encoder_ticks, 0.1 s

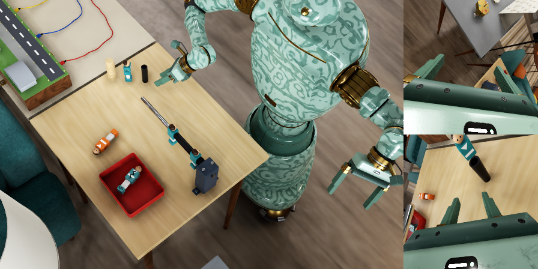R joints 14 50 -36 140 44 -133 -18, 401 -332 82, 57 -45 -68, -80 -49 -35, 49. L joints -19 79 76 127 133 -127 -66, 370 467 397, 63 8 -77, 56 -74 38, 110. Torso joints 304. Base. Camera 1071 581 1688, -35 -35 -87, -76 64 5
2210,2620,1637,3639,2552,540,1838,49,1828,2946,2917,3498,3562,598,1297,110,304,0,0,2048

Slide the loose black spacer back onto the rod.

2214,2701,1579,3634,2508,573,1747,49,1827,2947,2917,3499,3562,597,1298,110,304,0,0,2048
